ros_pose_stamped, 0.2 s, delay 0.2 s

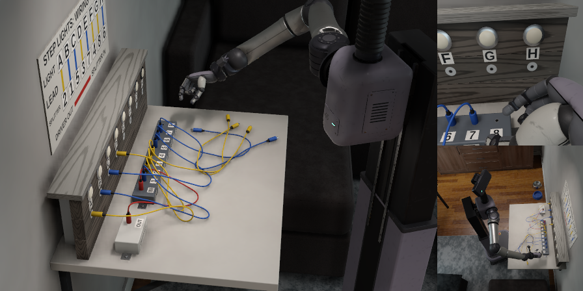R 365 -511 121, 55 54 -64, 69 -72 -1, 17, tips 12 19 104, 13 59 106, 6 37 62, -8 34 55. Base. Camera 782 1289 1213, -23 -79 -57, -96 27 2
pose: {position: {x: 0.3650, y: -0.5107, z: 0.1212}, orientation: {x: -0.841, y: -0.334, z: -0.393, w: 0.164}}
gripper: {position: 0.0165}
thumb: {thumb_x: 0.0121, thumb_y: 0.0190, thumb_z: 0.1043}
index: {index_x: 0.0128, index_y: 0.0595, index_z: 0.1056}
middle: {middle_x: 0.0057, middle_y: 0.0369, middle_z: 0.0615}
ring: {ring_x: -0.0084, ring_y: 0.0341, ring_z: 0.0547}
base: {forward: 0.0000, left: 0.0000, turn_left: 0.000}

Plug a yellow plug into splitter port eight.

pose: {position: {x: 0.2795, y: -0.4984, z: 0.1307}, orientation: {x: -0.940, y: -0.294, z: -0.169, w: 0.043}}
gripper: {position: 0.0169}
thumb: {thumb_x: 0.0123, thumb_y: 0.0183, thumb_z: 0.1040}
index: {index_x: 0.0134, index_y: 0.0601, index_z: 0.1052}
middle: {middle_x: 0.0056, middle_y: 0.0371, middle_z: 0.0620}
ring: {ring_x: -0.0084, ring_y: 0.0342, ring_z: 0.0542}
base: {forward: 0.0002, left: 0.0000, turn_left: 0.000}
